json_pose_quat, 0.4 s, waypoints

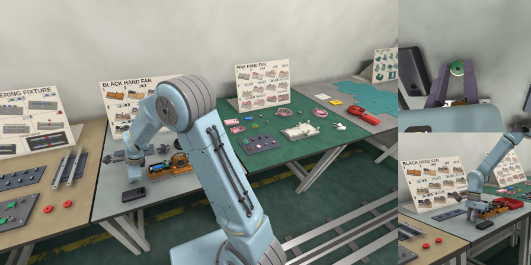R 462 310 18, -3 34 -94, 99 11 0, 24. Base. Camera 20 158 584, 71 -24 -66, -32 -95 0
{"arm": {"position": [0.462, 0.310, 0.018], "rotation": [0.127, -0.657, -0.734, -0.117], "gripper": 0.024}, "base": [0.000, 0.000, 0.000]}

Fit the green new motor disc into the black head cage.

{"arm": {"position": [0.463, 0.266, 0.073], "rotation": [0.127, -0.657, -0.734, -0.118], "gripper": 0.018}}
